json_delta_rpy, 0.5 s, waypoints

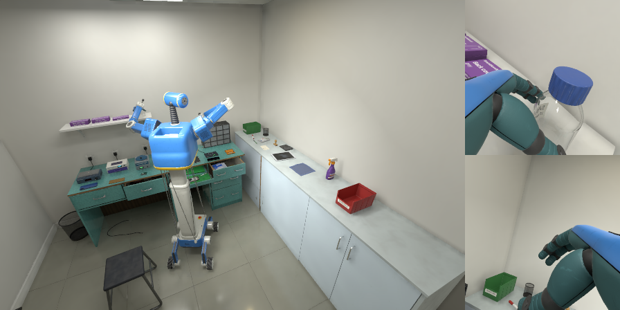R 592 -261 1390, 77 -13 -62, 37 -69 62, 65, tips 15 7 124, 21 87 126, 4 86 126. L 718 631 1435, 82 -2 -57, -2 -100 0, 96, tips 15 10 124, 21 -104 125, 4 -104 126. Base. Camera -1561 -588 2043, 88 6 -47, 5 -100 -4

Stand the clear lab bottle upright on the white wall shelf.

{"right": {"position": {"x": -1.4, "y": 0.7, "z": 0.8}, "rotation": {"roll": 0.1, "pitch": -0.1, "yaw": 0.0}, "grip": 0.67, "thumb": {"thumb_x": 0.0, "thumb_y": 0.3, "thumb_z": 0.0}, "index": {"index_x": 0.2, "index_y": 0.4, "index_z": 0.0}, "middle": {"middle_x": 0.0, "middle_y": 0.7, "middle_z": -0.1}}, "left": {"position": {"x": -111.9, "y": -12.2, "z": 22.0}, "rotation": {"roll": 0.0, "pitch": 0.1, "yaw": -0.1}, "thumb": {"thumb_x": 0.0, "thumb_y": 0.1, "thumb_z": 0.3}, "index": {"index_x": -0.1, "index_y": 0.1, "index_z": 0.0}, "middle": {"middle_x": 0.1, "middle_y": 0.1, "middle_z": 0.0}}, "base": {"forward": 0.1, "left": 0.1, "turn_left": 0.0}}
